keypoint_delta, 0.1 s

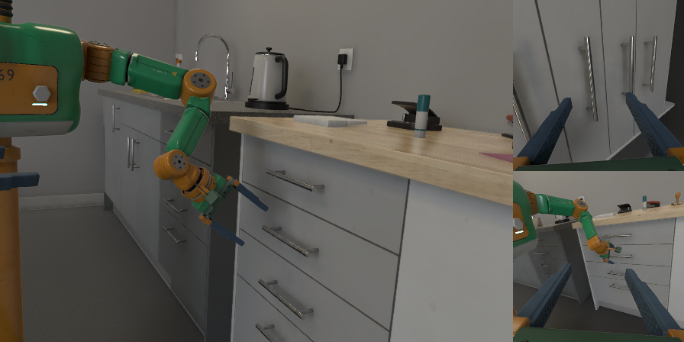R -322 124 598, 56 7 82, 79 26 -56, 80. L 5 297 958, 71 60 38, -52 80 -28, 80. Camera 383, 1 18 98, 100 -6 0

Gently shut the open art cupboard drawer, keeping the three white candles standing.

R500500500500501500500501500 L496500497499499501499499501
